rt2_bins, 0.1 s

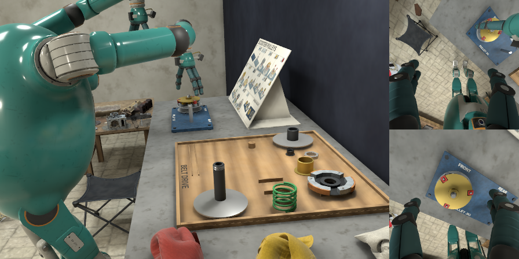R 580 -10 108, 1 0 -100, -10 -99 0, 126, tips 0 -75 146, 12 74 147, -12 74 147. L 488 148 284, 0 0 -100, 0 -100 0, 126, tips 0 75 145, 12 -74 147, -12 -74 147. Base. Camera -317 -1100 441, 60 72 -34, 75 -66 -7

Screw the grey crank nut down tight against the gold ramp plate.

0 127 127 129 128 128 128 0 128 132 128 128 125 128 128 124 128 128 128 128 128 128 128 0 128 128 128 128 128 128 128 128 128 128 128 128
